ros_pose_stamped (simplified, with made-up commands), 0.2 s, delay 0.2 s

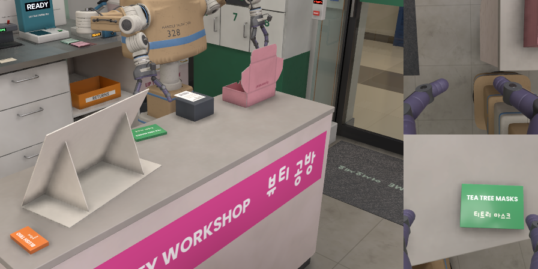R 437 -524 111, 44 -12 -89, -26 -97 0, 126, tips 0 -74 146, 0 74 147. L 387 258 177, 26 0 -96, 1 -100 0, 52, tips 0 35 146, 0 -34 147. Base. Camera 1735 -1714 775, -60 68 -41, 75 66 0
right_pose: {position: {x: 0.4370, y: -0.5244, z: 0.1110}, orientation: {x: 0.963, y: -0.129, z: 0.234, w: 0.029}}
right_gripper: {position: 0.1261}
right_thumb: {thumb_x: 0.0000, thumb_y: -0.0744, thumb_z: 0.1460}
right_index: {index_x: 0.0000, index_y: 0.0744, index_z: 0.1469}
left_pose: {position: {x: 0.3868, y: 0.2584, z: 0.1774}, orientation: {x: -0.991, y: -0.003, z: -0.133, w: 0.001}}
left_gripper: {position: 0.0524}
left_thumb: {thumb_x: 0.0000, thumb_y: 0.0348, thumb_z: 0.1458}
left_index: {index_x: 0.0000, index_y: -0.0342, index_z: 0.1465}
base: {forward: 0.0000, left: 0.0000, turn_left: 0.000}

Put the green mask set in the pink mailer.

right_pose: {position: {x: 0.4313, y: -0.5723, z: 0.1087}, orientation: {x: 0.960, y: -0.143, z: 0.237, w: 0.035}}
right_thumb: {thumb_x: 0.0000, thumb_y: -0.0745, thumb_z: 0.1458}
right_index: {index_x: 0.0000, index_y: 0.0743, index_z: 0.1470}
left_pose: {position: {x: 0.3867, y: 0.2582, z: 0.1775}, orientation: {x: -0.991, y: -0.003, z: -0.133, w: 0.001}}
left_gripper: {position: 0.0526}
left_thumb: {thumb_x: 0.0000, thumb_y: 0.0356, thumb_z: 0.1456}
left_index: {index_x: 0.0000, index_y: -0.0343, index_z: 0.1470}
